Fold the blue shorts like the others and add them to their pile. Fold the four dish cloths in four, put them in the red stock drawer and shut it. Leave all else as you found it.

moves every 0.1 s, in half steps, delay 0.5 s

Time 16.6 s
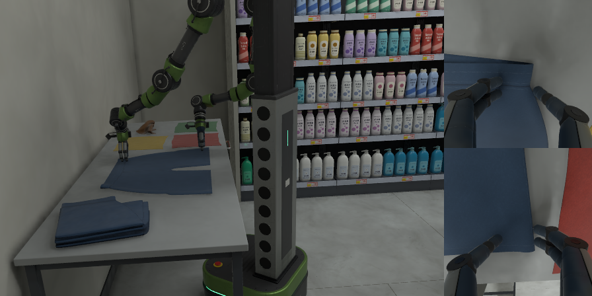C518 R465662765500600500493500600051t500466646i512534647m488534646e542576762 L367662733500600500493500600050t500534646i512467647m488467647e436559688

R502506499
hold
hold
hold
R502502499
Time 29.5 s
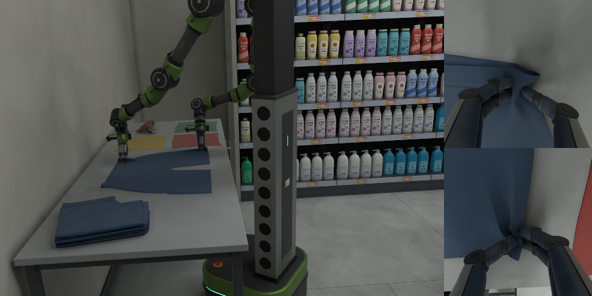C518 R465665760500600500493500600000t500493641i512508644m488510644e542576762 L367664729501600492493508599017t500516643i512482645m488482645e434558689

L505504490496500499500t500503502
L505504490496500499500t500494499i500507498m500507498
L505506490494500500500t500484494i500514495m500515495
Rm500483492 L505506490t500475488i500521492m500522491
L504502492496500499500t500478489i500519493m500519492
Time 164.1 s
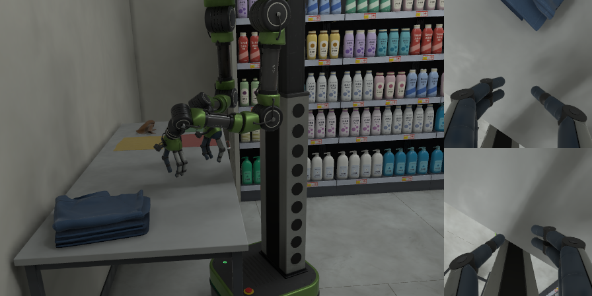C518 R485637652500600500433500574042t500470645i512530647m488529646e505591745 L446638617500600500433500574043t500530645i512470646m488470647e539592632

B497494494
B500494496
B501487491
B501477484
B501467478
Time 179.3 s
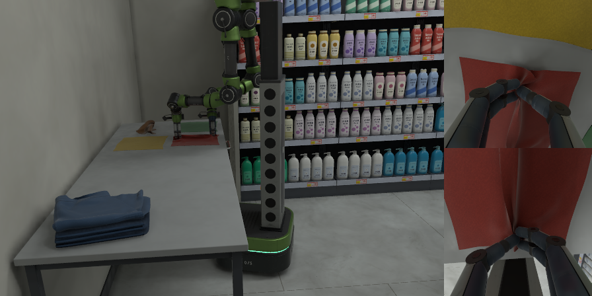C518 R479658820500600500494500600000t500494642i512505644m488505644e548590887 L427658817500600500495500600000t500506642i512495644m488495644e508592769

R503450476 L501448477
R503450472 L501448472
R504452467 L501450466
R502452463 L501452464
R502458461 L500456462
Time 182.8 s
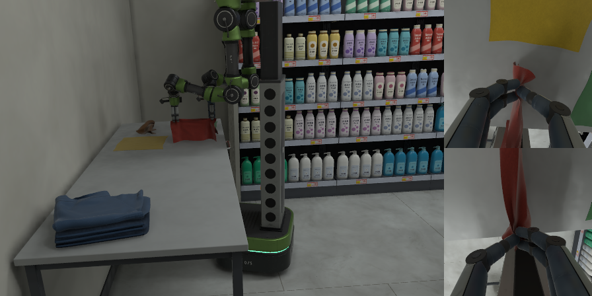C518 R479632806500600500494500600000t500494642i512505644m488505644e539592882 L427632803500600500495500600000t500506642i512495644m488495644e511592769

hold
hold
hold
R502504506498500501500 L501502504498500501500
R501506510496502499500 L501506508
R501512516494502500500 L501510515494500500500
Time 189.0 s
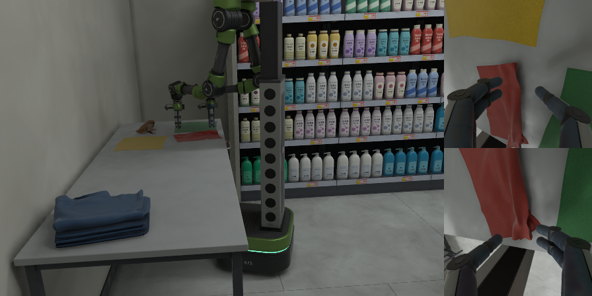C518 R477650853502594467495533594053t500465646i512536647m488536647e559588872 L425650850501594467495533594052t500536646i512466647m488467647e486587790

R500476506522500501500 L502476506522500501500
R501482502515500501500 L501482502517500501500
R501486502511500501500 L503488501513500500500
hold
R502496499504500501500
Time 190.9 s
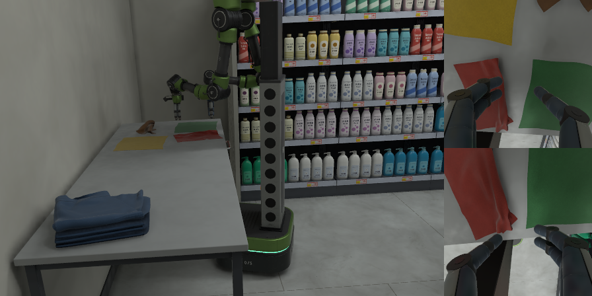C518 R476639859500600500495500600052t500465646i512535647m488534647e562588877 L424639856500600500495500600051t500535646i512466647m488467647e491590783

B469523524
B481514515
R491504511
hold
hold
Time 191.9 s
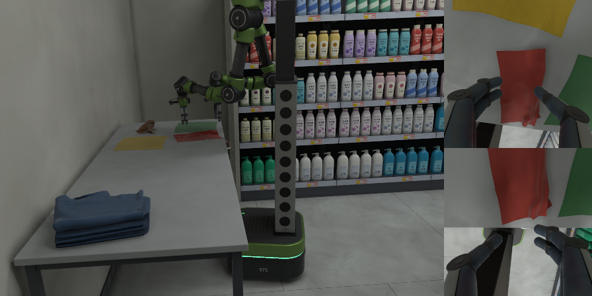C518 R487639836501600500485500599052t500465646i512534647m488534647e570588862 L435639828500600500485500599051t500535646i512466647m488467647e510590761

hold
hold
hold
hold
hold
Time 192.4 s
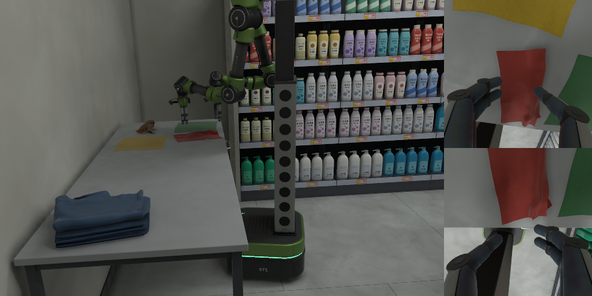C518 R488638834500600501485499599052t500465646i512534647m488534647e570588862 L437638826500600500485500599051t500535646i512466647m488466647e510590760

R499500503 L501500502
R492504509t500501500i500499500m500499500 L494502508t500499500i500501500
R484506516 L491506516
R479508520 L488508521498500501500m500501500
R475512525t500504499i500496499m500496499 L487514525497498499500t500496499i500503500m500504499
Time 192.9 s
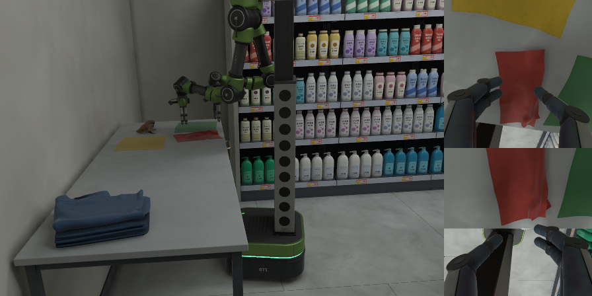C518 R488639835500600500485500599052t500465646i512534647m488534647e570588862 L436639826500600500485500599051t500535646i512466647m488467647e510590761

R472518528503498501500t500501500i500499500m500499500 L484518528t500499500i500501500m500501500
R469524534t500504499i500496499m500497499 L482522534498498501500t500495499i500503499m500503499
R465528535503498501500t500501500i500498500m500498500 L480528534496498501500t500499500i500502500m500501500
R467532534t500504499i500496499m500496499 L480532534t500496499i500503499m500504499
R469534534503498501500t500501500i500498500m500498500 L484536533496498499500t500499500i500502500m500502500
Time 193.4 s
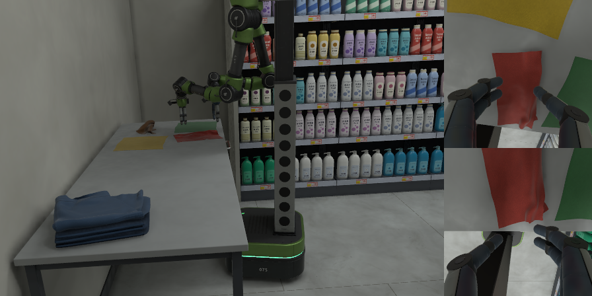C518 R484640838500600500485500599049t500467645i512533647m488533647e568589860 L434640830500600499485501599049t500534646i512467647m488467647e507589763

R476538529t500504500i500497500m500497500 L487538530t500496500i500503500m500503500
R481540525503498501500t500500501i500499501m500499501 L490540527t500499501i500501501m500501501
R488542521t500504500i500497500m500497500 L494542521498498501500t500496500i500503500m500503500
R493544517503498501500t500499500i500500501m500500501 L495542516498498501500t500501500i500500501m500500501
R496542514t500499500 L498542513t500501500
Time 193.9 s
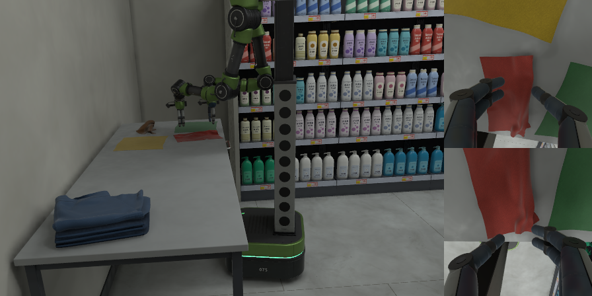C518 R477646845500600501484499599041t500470645i512529646m488529646e561590858 L430646836501600497483503599042t500530645i512471646m488471646e501586769

R497542509i500501500m500501500 L499542509i500499500m500499500
R500538506 L500538506
R501534504 L501534504
R503526501500500500500 L501526502
R503520501 L503518501
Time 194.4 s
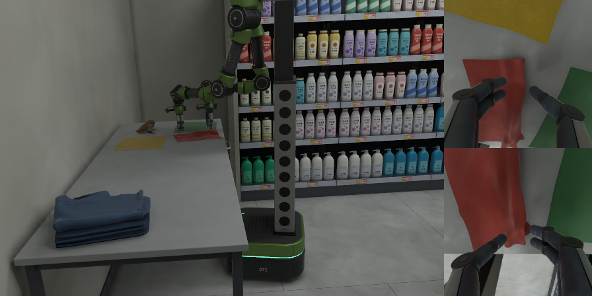C518 R474655850499600503482497598039t500472645i512528647m488528647e557591857 L428655841501600495482505598039t500528645i512472647m488472647e497584773

L500510500
hold
hold
hold
hold
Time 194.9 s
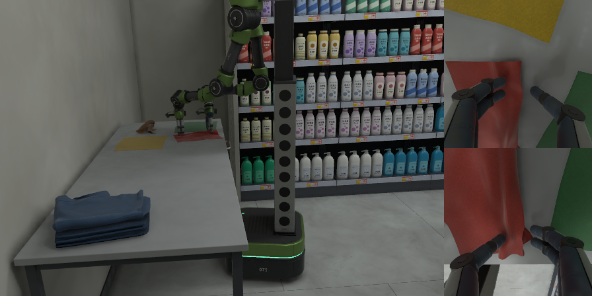C518 R474662851499600503482497598040t500471645i512528647m488528647e556591857 L428662842501600495482505598040t500529645i512472646m488472646e495583775

R501500497 L504502499
R501502497 L504504499
L503506497
L501506497
R500500500 L501506497
R500502500 L502506499
L501506497
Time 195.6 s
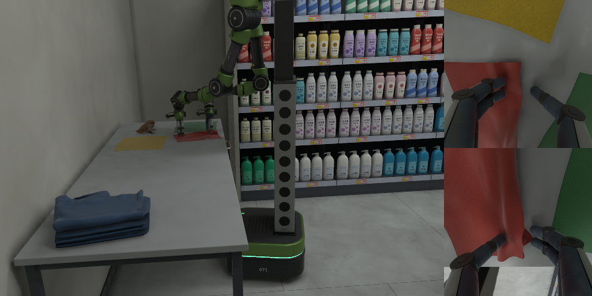C518 R474662851499600503482497598040t500471645i512528647m488528647e556591857 L428663842501600495482505598040t500529645i512472646m488472646e495583775

hold
Lt500502501
hold
hold
R501500497t500501500i500498500m500499500 Lt500499500i500502500m500502500
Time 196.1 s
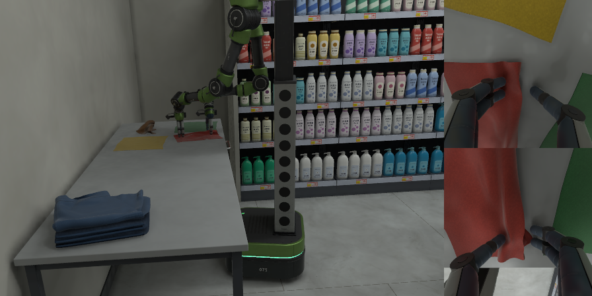C518 R474663851499600503482497598040t500471645i512528647m488528647e556591857 L428664842501600495482505598039t500528645i512472646m488472646e495583775

R503500495t500508499i500494499m500494499 L503506495t500493499i500506499m500506499
Rt500501500i500499500m500499500 L504506492t500484495i500513497m500513497
R502498493t500509497i500492498m500492498 L503504491t500481494i500515496m500515496
R502498493t500501501i500498501m500498501 L505502490t500477491i500519494m500519494
R504498492t500504500i500497500m500497500 L504500492t500480491i500518494m500518494
Rt500513496i500490497m500490497 Lt500487495i500513496m500513496
R502498493t500525489i500480493m500480493 L502498493t500495500i500507499m500507499
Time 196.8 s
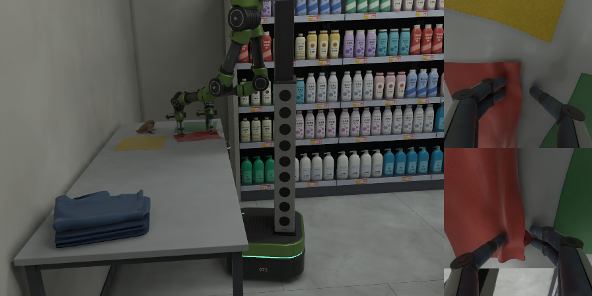C518 R474663850499600503482497598034t500474645i512525646m488526646e556591857 L427664842501600496482504598033t500525645i512475646m488475646e495583775

R502500493t500526488i500478492m500478492 Lt500498501i500504500m500504500
R502500493i500483494m500484494 L502500493t500497500i500505499m500505499
R502500493t500513495m500487496 L502500493t500497500i500505499m500505499
Ri500487495 L504500492t500495499i500507498m500506498
R503498495t500514493i500486494m500487495 L504502492t500491497i500510497m500509497
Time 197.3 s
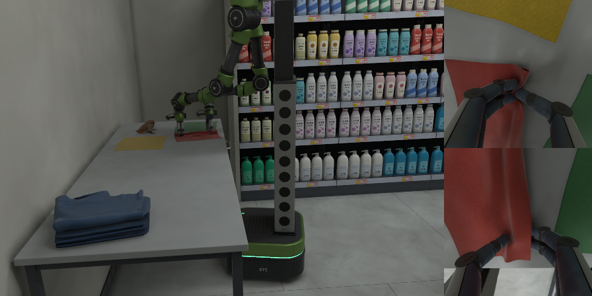C518 R474663849499600503482497598017t500484643i512518645m488518645e556591858 L428665841501600495482505598000t500504638i512492642m488492642e495583774

R503498495t500515493i500484494m500485494 L504502492t500488494i500513495m500512495
R502498493t500516492 L504502492t500485492i500515493m500515493
R502500493i500484493 Lm500515494
R503500495i500483492m500484493 L503502495t500486493m500514494
Rt500517491 Li500513494m500513494
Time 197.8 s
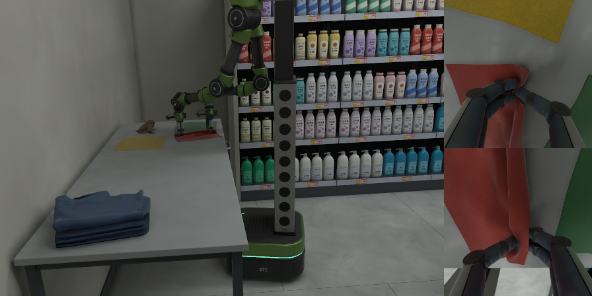C518 R474663848499600503482497598000t500494640i512510644m488510643e556591858 L428664840501600495482505598000t500505640i512492644m488492644e496583774

Lt500487494m500512495
Lt500484491i500515493m500515493
Rm500483493 Lt500483490i500516492m500516492
Li500517492
hold
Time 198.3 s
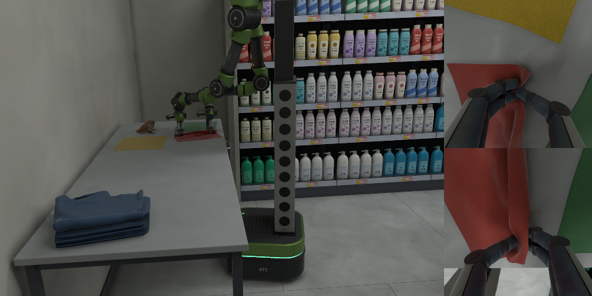C518 R474663847499600503482497598000t500494640i512510645m488509644e556591858 L428664839501600495482505598000t500504640i512492644m488493644e496584773

Rt500518490i500482492m500483492
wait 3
Ri500482491
hold
hold
R501494497 L503498497
R501488497 L501492496500502500500
R501480496500502500500 L501484496
R500474494 L499474498503502501500
R500466494498504501500 L499464498504504501500m500516492
R499460492497504499500 L497456499504504501500
R499456492497504499500 L497452499504504501500
R497454492497504499500 L497452499504504501500
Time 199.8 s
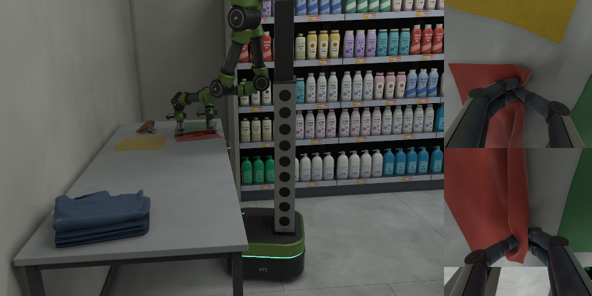C518 R474662847499600503482497598000t500494641i512509645m488509645e557591858 L428663839501600495483505598000t500504640i512493644m488493644e496584773

R497458492498504501500 L497456499
R498464494498504501500 L499462496502504499500
R500472494 L499470498
R501478496 L499478498
L500486500500502500500
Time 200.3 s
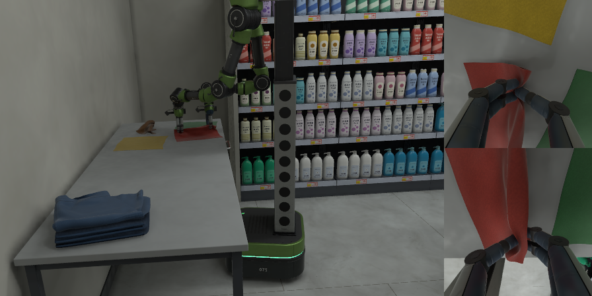C518 R474654846500600501485499599000t500494641i512509645m488509645e557591858 L427655839500600498485502599000t500504640i512493644m488493644e498585771

hold
hold
R499498498
hold
hold
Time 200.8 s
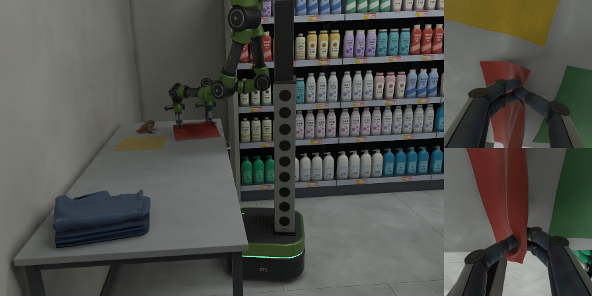C518 R474648845500600501487499599000t500494641i512509645m488509645e558591858 L427649839500600499487501599000t500504640i512493644m488493644e498585771

hold
R502498499
R502490499e497492499 L501490497e499492498
R502476499e497478499 L501476497e501478497
R502458499e498462501 L501458497e501462497
R502442499e498452501 L502442499e502452499
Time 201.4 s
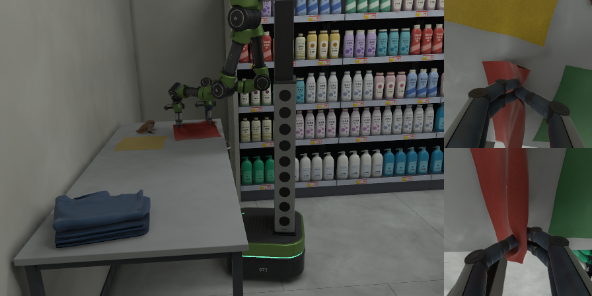C518 R473648845500600500487500599000t500494641i512509645m488509645e558591858 L427649839500600499487501599000t500504640i512493644m488493644e498585771

R504438499e498448501 L502436499e500448500
R504442499e498448501 L502440499e500448500
R501444497e498448501 L502442499e500448500
R501446497e496448499 L502446499e500448500
R499448498e496448499 L502448499e500448500
R502448499e497448499 L502450499e500448500
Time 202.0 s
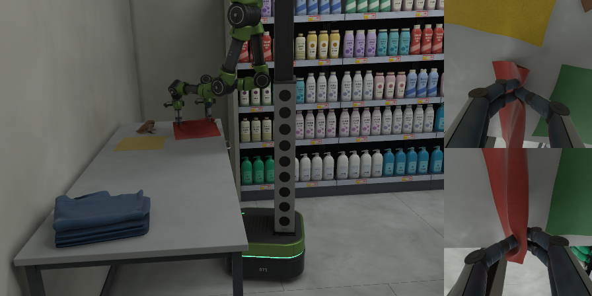C518 R473641845500600500487500599000t500494641i512509645m488509645e558584858 L427642839500600499487501599000t500504640i512493644m488493644e498578770

R502450499e497448499 L501450497e500448500
R502458499e497448499 L501456497e500446500
R502472499e497460499 L501470497e500458500
L502486499
hold
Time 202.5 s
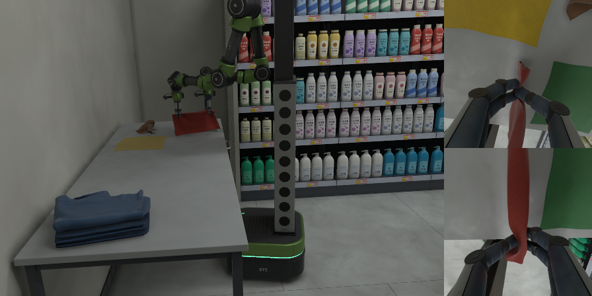C518 R473630845500600500487500599000t500494641i512509645m488509645e558573858 L427631839500600499487501599000t500504640i512493644m488493644e498568770

L502498499
hold
hold
hold
hold
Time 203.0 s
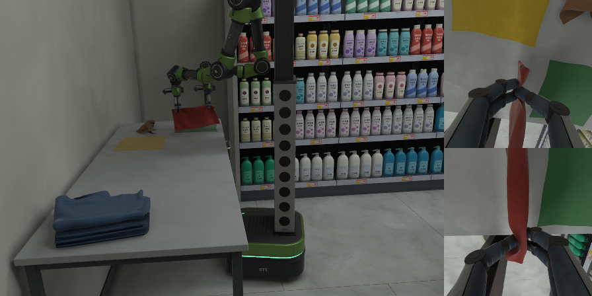C518 R473624845500600500487500599000t500494641i512509645m488509645e558566858 L427624839500600499487501599000t500504640i512493644m488493644e498560771

hold
hold
hold
hold
hold
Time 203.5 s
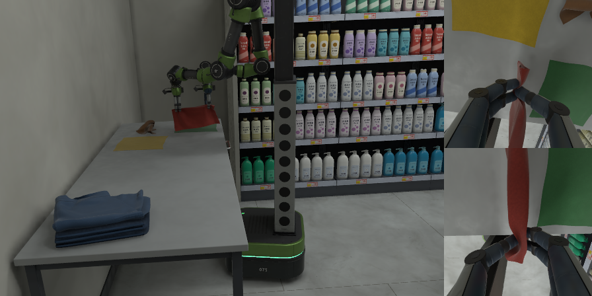C518 R473623845500600500487500599000t500494641i512509645m488509645e558566858 L427624839500600499487501599000t500504640i512493644m488493644e498560771

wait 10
R501500491500502500500 L501500496
R501504483 L499502490503502501500
R499506473499506498500 L498504482503504501500
R498510463498506501500 L496506474503506501500
R497514453498508501500 L495510466502508499500
R497520442500510500500 L495514460502510499500
R499526433504508501500 L497522448504508501500
R501530426507506502500 L498528437509506501500
R503536421511504501500 L503536427513504502500
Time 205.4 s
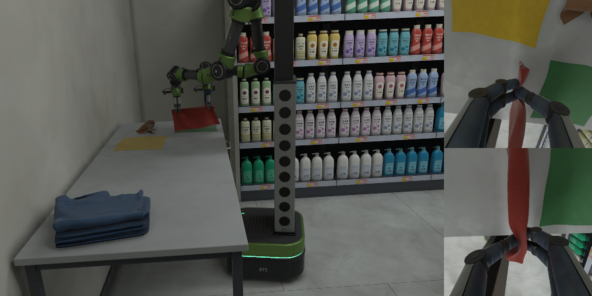C518 R473624842500600500489500599000t500494641i512509645m488509645e557566859 L426625837500600500489500599000t500504640i512493644m488493644e499561769

R505540420513502502500 L505540420515502501500
R507546420515500501500 L507546420515500501500
R506548422515500501500 L507548420517500501500
R506550424518500503500 L506552424520500502500
R506552429520500502500 L505554427522500501500
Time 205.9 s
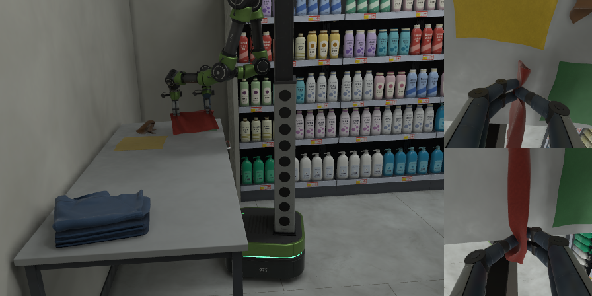C518 R472630828500600504494496600000t500494641i512509645m488509645e556566862 L425630826500600504494496600000t500504640i512493644m488493644e501563764

R506556430522500501500 L504556431522500501500
R505558433522500501500 L505558433522500501500
R505560433522500503500 L506562435523500501500
R506562437522500503500 L506564437524498503500
R506560441520500502500 L504562442522498501500
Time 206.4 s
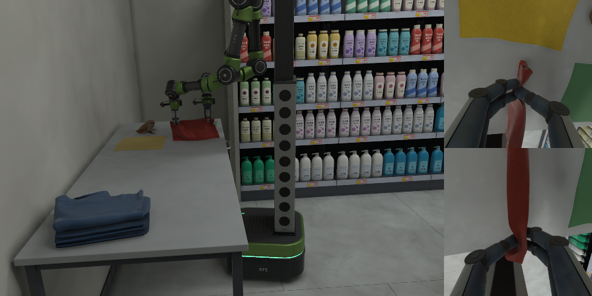C518 R473640813499599517495483598000t500494641i512509645m488509645e548567861 L426640810499599517495483598000t500503640i512493644m488493644e506565756

R504556450517500501500 L504556450520500502500
R503548459515500501500 L503548459515500501500
R504542467513500502500 L504540467513500502500
R504532475509500501500 L504532475509500501500
R504524482506500500500 L505524484506500500500
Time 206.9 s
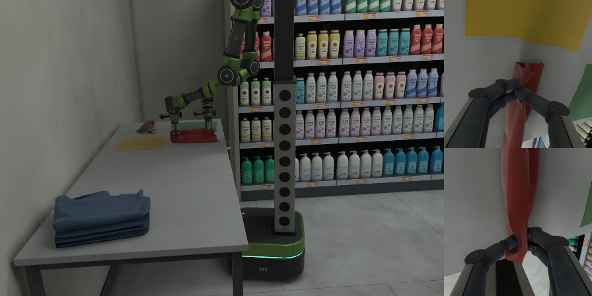C518 R474653800498595532495468594000t500494641i512509645m488509645e536567853 L427653797498594533494467594000t500503640i512493644m488493644e504564752

L503514491
R503506497
hold
hold
hold
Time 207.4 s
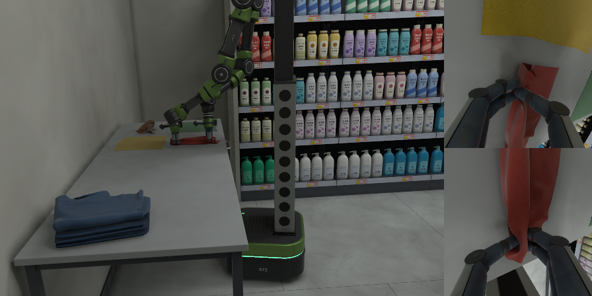C518 R474661793498591541495459591000t500494641i512509645m488509645e528565843 L427661791498591542495458591000t500503640i512493644m488493644e496562750

hold
L501498502501500502500
R501500504
L501498504
hold
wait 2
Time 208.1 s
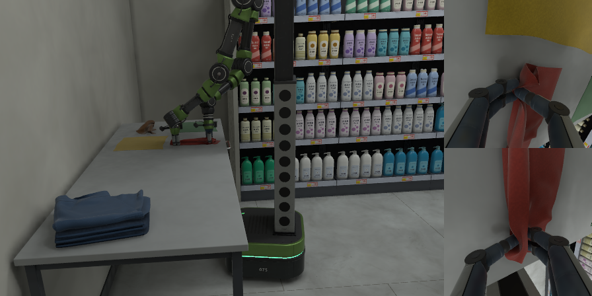C518 R475662793498591542495458591000t500494641i512509645m488509645e527564842 L427662790498591542495458590000t500503640i512493644m488493644e494561750

hold
R503498501503500501500t500516492i500484492m500484493 L503498501502500499500t500488494i500513494m500513494
Rt500514493i500485493m500485493 L502498499t500490495i500511495m500511495
R502498499t500509496i500489495m500489495 Lt500494498i500507497m500507497
R501498497503500501500t500497501i500500499m500499499 L503496497503500501500t500506503i500498500m500498500
R501496496t500489504i500507501m500506501 L503496497504500501500t500513505i500491502m500492502
R503494495504500501500t500487505i500509502m500508502 L503494495t500514505i500491502m500491502
